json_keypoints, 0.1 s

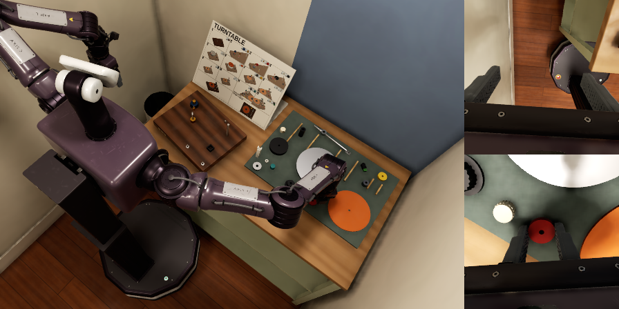R 464 -557 22, 0 0 -100, 66 -75 0, 34. L 328 366 192, 0 0 -100, 0 -100 0, 110. Base. Camera -157 -527 1293, 41 24 -88, 60 -80 6
{"right": {"points": [463.8, -557.2, 142.1, 446.1, -536.5, 22.1, 482.2, -577.3, 22.1]}, "left": {"points": [327.8, 365.8, 311.6, 327.5, 300.8, 191.6, 327.6, 430.8, 191.6]}, "base": [0.0, 0.0, 0.000]}

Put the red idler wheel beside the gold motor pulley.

{"right": {"points": [464.4, -554.7, 155.8, 450.2, -537.8, 35.8, 479.7, -571.3, 35.9]}, "left": {"points": [327.8, 365.9, 311.5, 327.6, 300.8, 191.6, 327.7, 430.8, 191.5]}, "base": [-0.1, -0.1, 0.000]}
